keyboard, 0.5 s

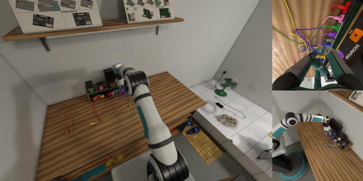R -133 693 786, 6 98 20, 30 -21 93, 52, tips 0 28 100, 8 -2 146, 21 30 146, -22 30 147, -8 -1 146. Base. Camera 866, 0 68 73, 100 0 0

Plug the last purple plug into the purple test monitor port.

> d2 r18 q4 x1
